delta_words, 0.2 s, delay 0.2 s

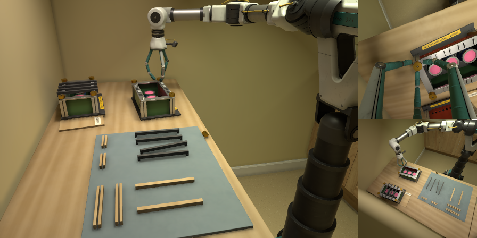R -96 416 1307, 0 100 0, -60 0 -80, 35, tips 0 -24 199, 21 12 199, -20 12 199. Base. Camera 521, 0 44 90, 100 -1 0

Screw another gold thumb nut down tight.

R right 0 ccw 65 close 1t500500500i500500500m500500500 B500500500
